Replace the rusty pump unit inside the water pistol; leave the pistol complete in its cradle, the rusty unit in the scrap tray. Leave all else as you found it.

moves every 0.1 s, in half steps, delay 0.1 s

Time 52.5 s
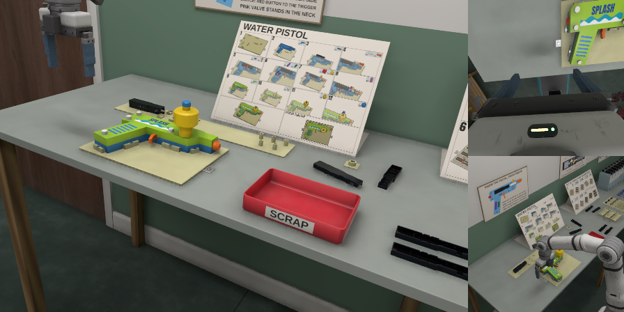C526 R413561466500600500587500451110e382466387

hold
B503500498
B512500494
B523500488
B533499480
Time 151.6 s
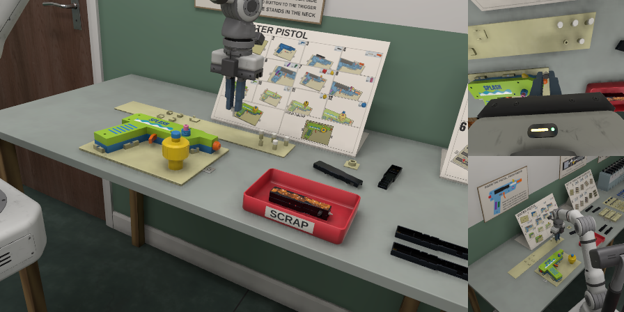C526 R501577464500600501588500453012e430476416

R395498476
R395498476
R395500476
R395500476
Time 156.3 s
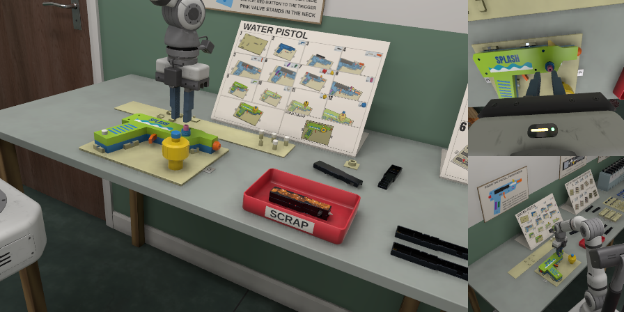C526 R483582457499600500588501453022e422471411

R608504519
R608504519
R609504517
R609504517
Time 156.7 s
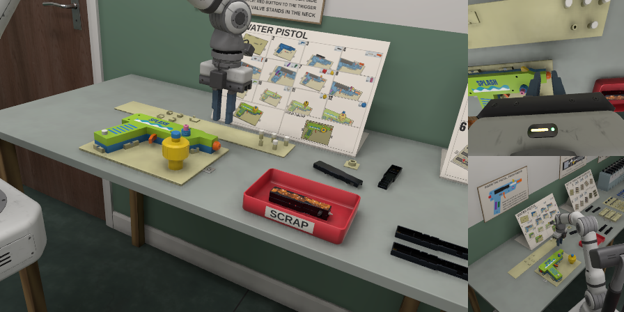C526 R507582461499600500588501453022e438481417

R609504517
R609504520
R594520516
R566548513
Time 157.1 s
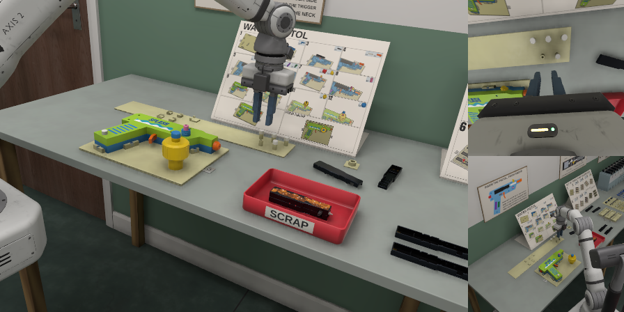C526 R529584465499600500588501453022e453495422

R537562506
R514554503
R502534501
R498514499
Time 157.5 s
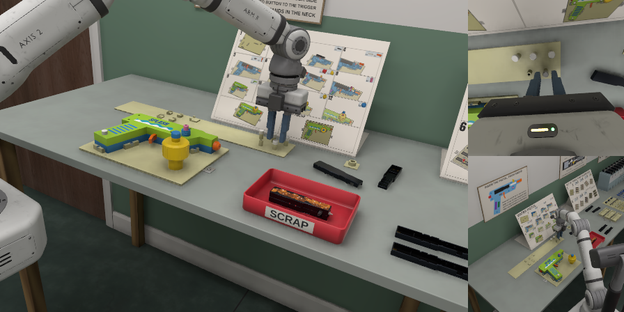C526 R534595466500600500588500453022e459502425

hold
hold
R499500502500500500478
hold
R500500500
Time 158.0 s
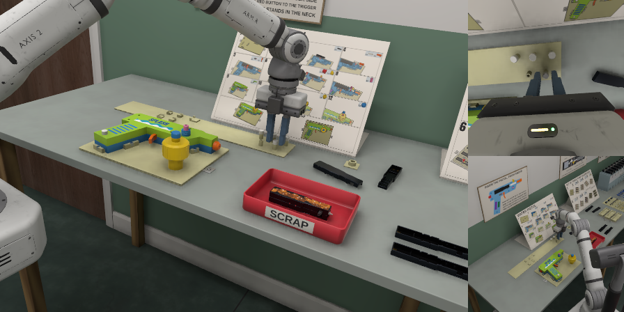C526 R534596466500600500588500453020e459502425

hold
hold
hold
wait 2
R500474500
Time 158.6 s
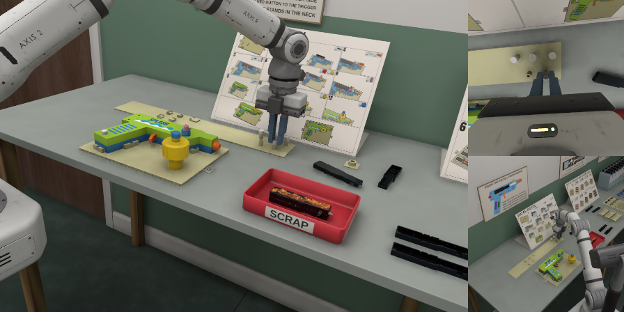C526 R534596466500600500588500453012e459502425

R500446500
R496418500
R484410500
R448434504
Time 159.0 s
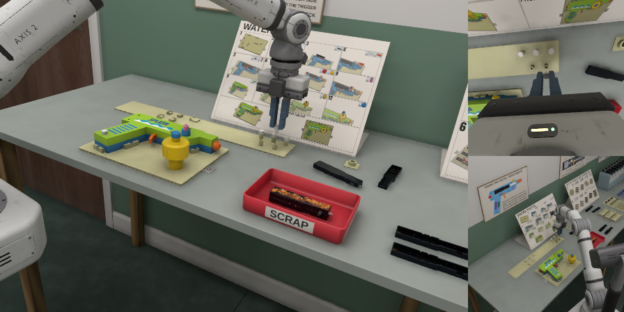C526 R533581466500600500588500453012e455497423

R414468508
R397490511
R393496509
R393498509
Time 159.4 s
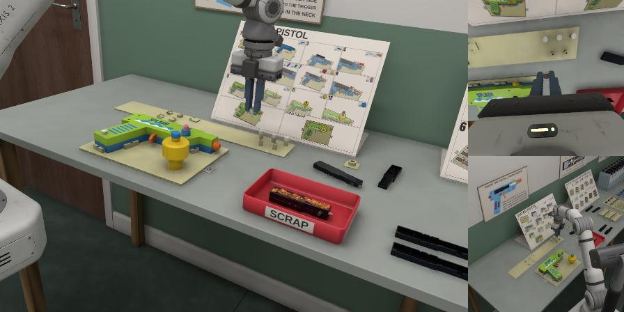C526 R512577468500600500588500453012e440484420

R393498509
R393500509
R393500509
R392498510
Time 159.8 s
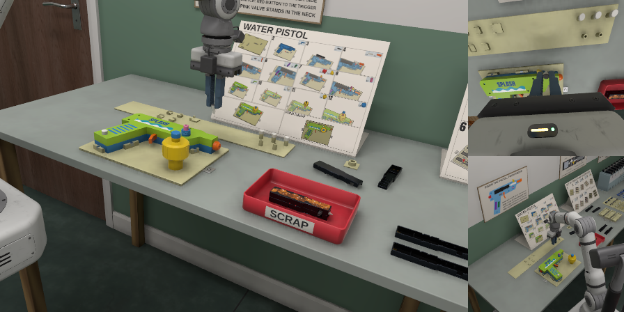C526 R489577469500600500588500453012e426475417

R392498510
R395500510
R395500510
R393498509
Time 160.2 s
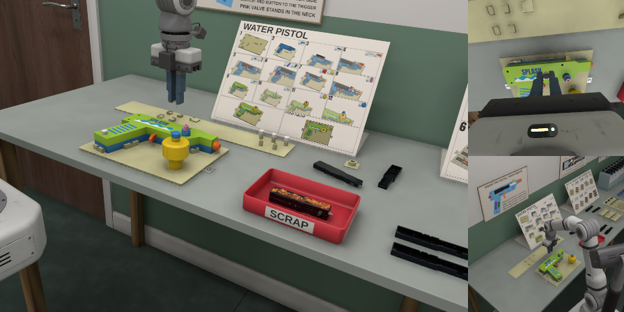C526 R466577471500600500588500453012e413469413

R395500510
R400514508
R414528508
R447538506
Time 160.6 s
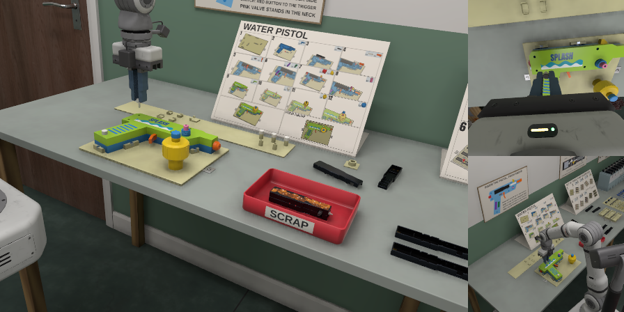C526 R445580473500600500588500453012e404466410

R480544503
R497542501
R500532500
R501516498
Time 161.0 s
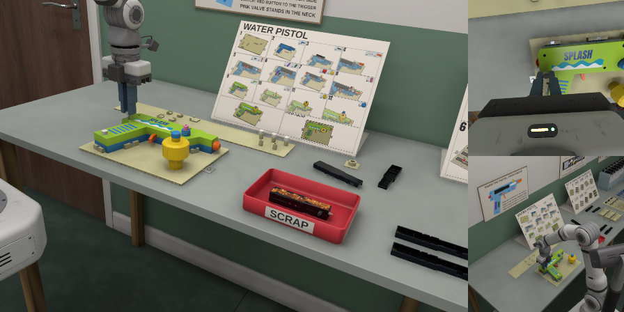C526 R442588473500600500588500453012e406468415

hold
hold
hold
R500506500
R500514500
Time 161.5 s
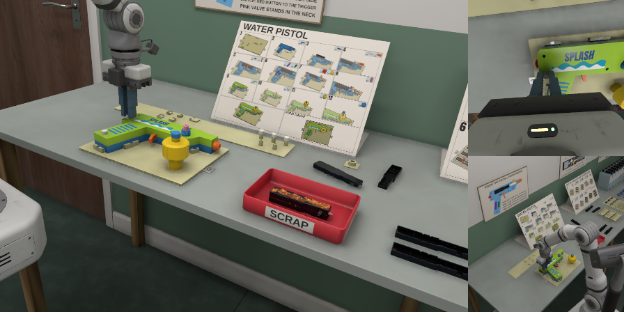C526 R442589473500600500588500453012e406468415

R500516500
R500518500
R500520500
hold
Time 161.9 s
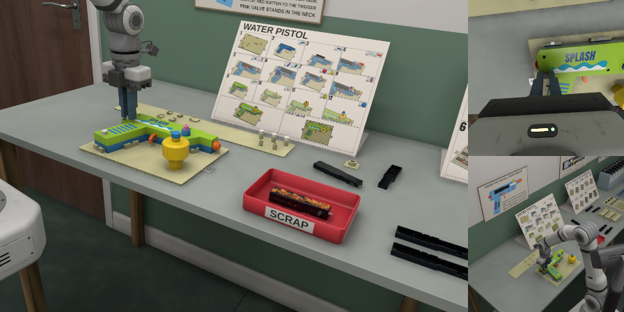C526 R442590473500600500588500453012e407468416

hold
hold
R501506498
R501496498
R499494497
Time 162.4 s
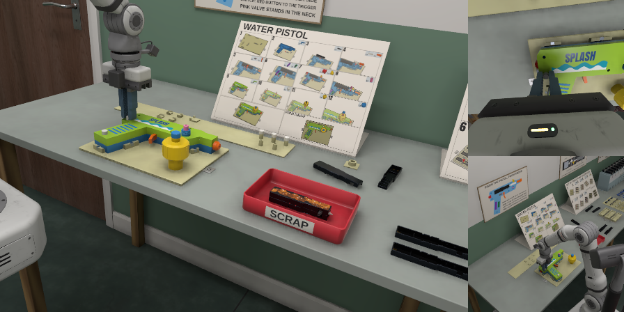C526 R442590473500600500588500453012e406468415

hold
hold
R501494498500500500510
hold
hold
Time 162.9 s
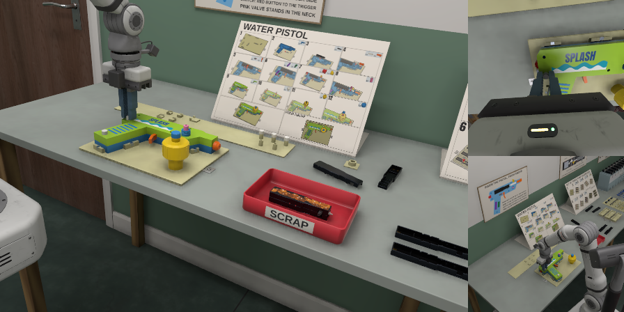C526 R442589473500600501588500453021e406468415

hold
hold
hold
R500486500
R504464502
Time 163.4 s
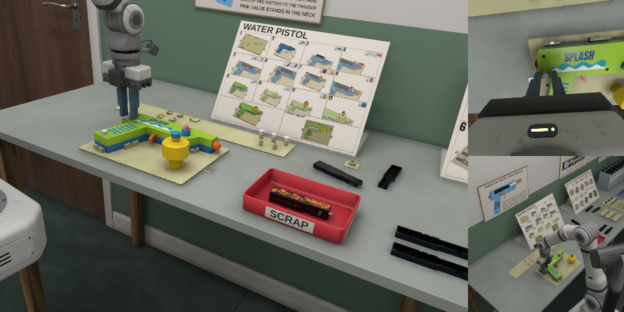C526 R442589473500600500588500453022e406468414

R526456503
R565468505
R596484508
R604496508
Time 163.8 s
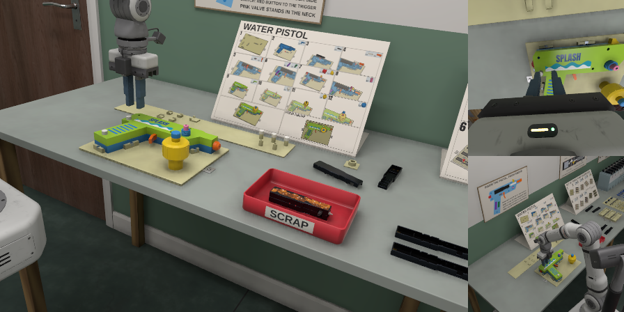C526 R452581474500600501588500453022e409468414

R604502508
R604504508
R606506509
R606504509
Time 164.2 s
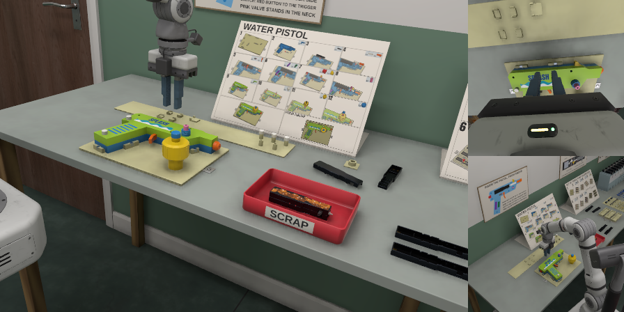C526 R474582476499600500588501453022e422474420

R606504509
R606504509
R604504508
R604504508
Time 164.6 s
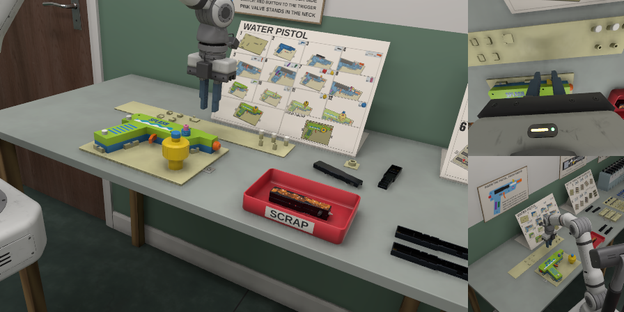C526 R498582478499600500588501453022e436484426

R607504507
R607506507
R589522507
R561548505
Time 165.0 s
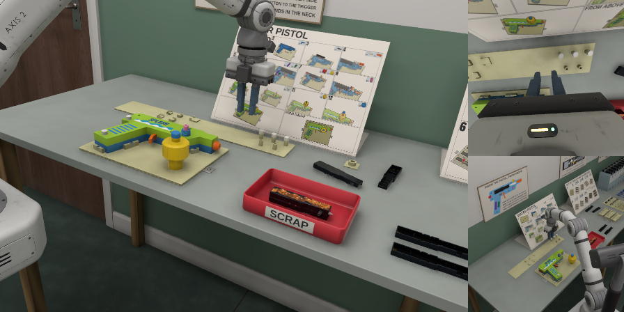C526 R521584480499600500588501453022e451497430

R530560503
R511552501
R502532501
R500514500
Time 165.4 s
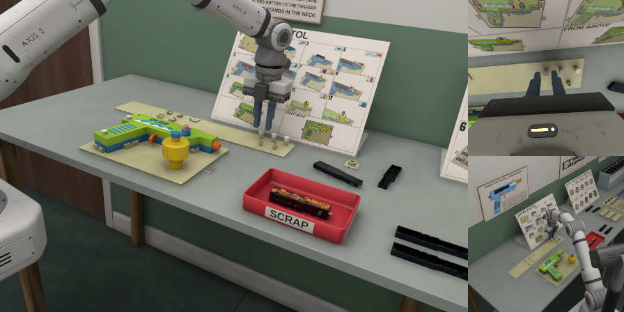C526 R527595481500600500588501453022e455503432

hold
hold
R498500499500500500478
hold
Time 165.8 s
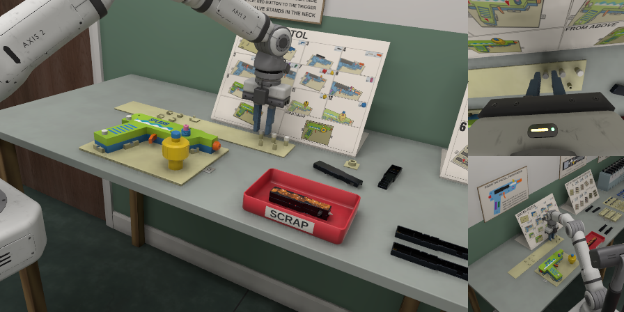C526 R527596481500600500588500453022e456503432

hold
hold
hold
hold
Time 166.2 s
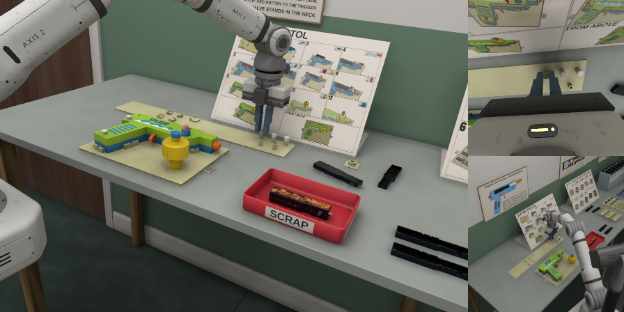C526 R527596481500600500588500453012e455503432

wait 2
R500474500
R500446500
R496420500
R484412500
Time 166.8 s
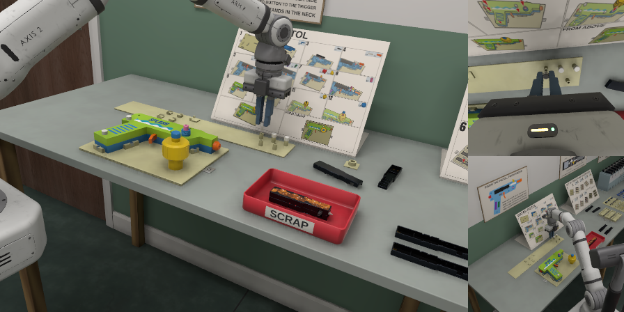C526 R526586481500600500588500453012e453500431

R450434500
R416466500
R397488502
R394496502
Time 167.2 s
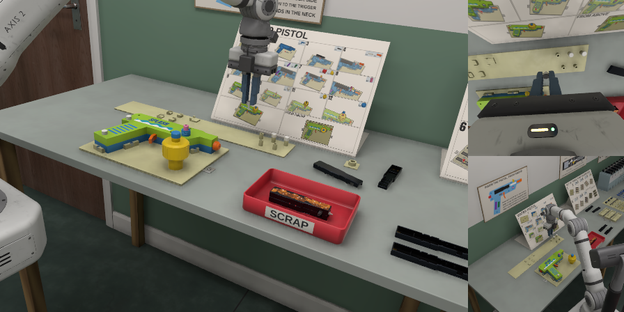C526 R511577481500600500588500453012e441488427

R393498501
R393498501
R394498502
R394500502
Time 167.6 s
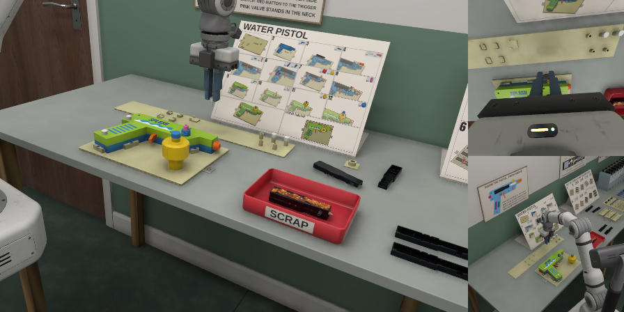C526 R488577481500600500588500453012e427478423

R393500501
R393500501
R394498502
R397502502
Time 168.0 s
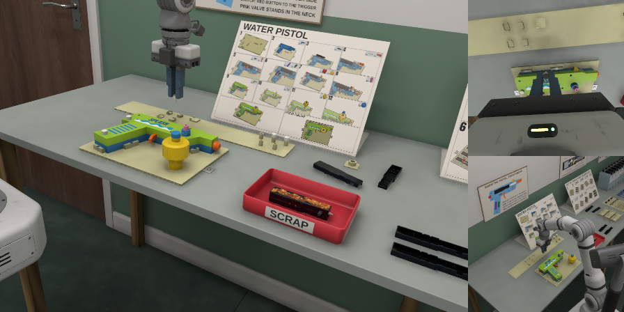C526 R462577482500600500588500453012e414471419

R402514502
R413526501
R447538501
R481544501
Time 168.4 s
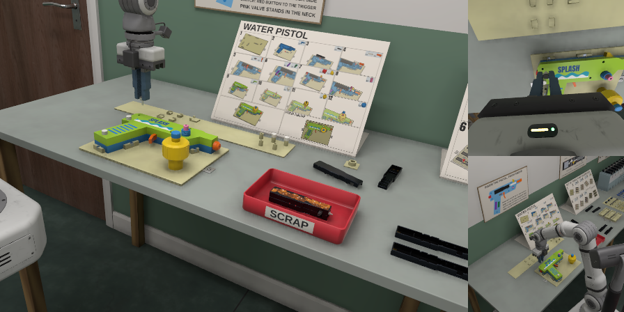C526 R447582481500600500588500453012e407469418

R499542502
R500530500
R499516497
hold
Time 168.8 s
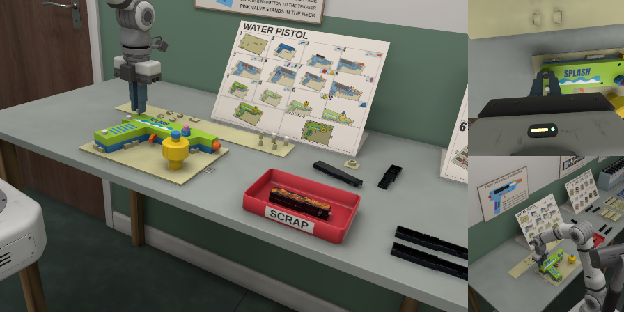C526 R447589481500600500588500453012e409471421

hold
hold
R500506500
R500512500
R500516500
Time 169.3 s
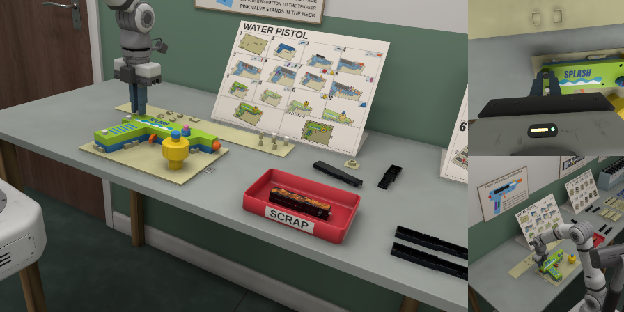C526 R447590482500600500588500453012e410471421

R500518500
R500520500
hold
hold
R500506500
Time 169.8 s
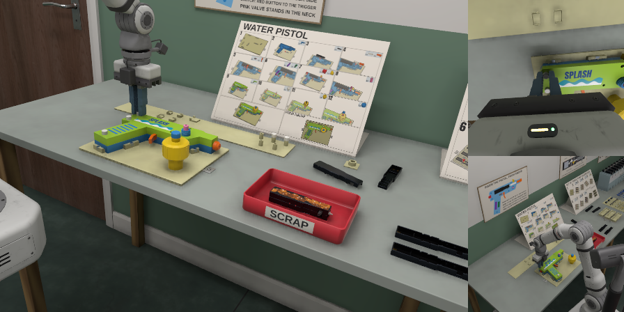C526 R447590482500600501588500453012e410471422

R500496500
R500494500
hold
hold
R500494500500500500510
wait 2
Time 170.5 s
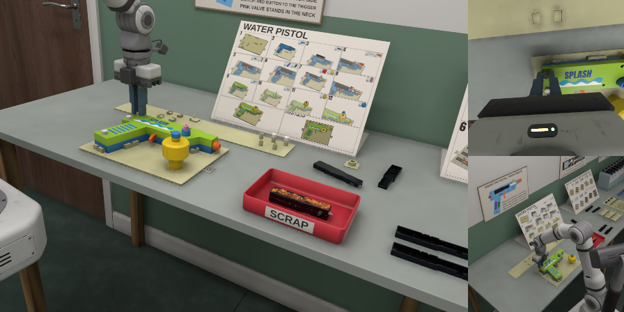C526 R447590482500600500588500453012e410471421

hold
hold
hold
R501488498
